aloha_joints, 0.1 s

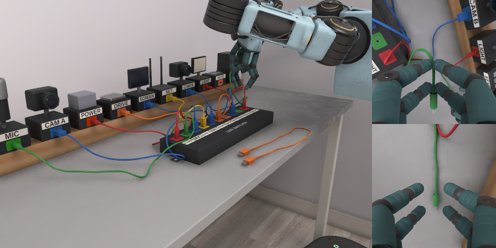R joints 103 -3 -113 56 114 -79 33, 539 30 69, 0 -1 -100, 93 36 0, 25, tips 18 -21 131, 19 21 131, -19 20 131, -19 -20 131. L joints 116 56 -99 132 84 -89 -113, 430 183 167, 41 10 -90, 90 -17 39, 0, tips 19 6 130, 19 -9 130, -19 -9 130, -19 8 129. Torso joints 577. Base. Camera -397 1074 369, 74 -59 -32, -62 -78 0
[2.026, 0.972, -1.728, 2.303, 1.464, -1.560, -1.980, 0.00, 0.019, 0.006, 0.130, 0.019, -0.009, 0.130, -0.019, -0.009, 0.130, -0.019, 0.008, 0.129, 1.805, -0.047, -1.966, 0.980, 1.993, -1.382, 0.576, 0.23, 0.018, -0.021, 0.131, 0.019, 0.021, 0.131, -0.019, 0.020, 0.131, -0.019, -0.020, 0.131, 0.577, 0.000, 0.000, 0.000]

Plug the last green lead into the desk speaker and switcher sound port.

[2.026, 0.972, -1.728, 2.303, 1.464, -1.560, -1.981, 0.00, 0.019, 0.001, 0.128, 0.019, 0.000, 0.126, -0.019, 0.007, 0.122, -0.019, -0.010, 0.120, 1.756, -0.115, -2.009, 0.926, 1.942, -1.364, 0.597, 0.23, 0.018, -0.021, 0.131, 0.019, 0.020, 0.131, -0.019, 0.020, 0.131, -0.019, -0.020, 0.131, 0.577, 0.000, 0.000, 0.000]
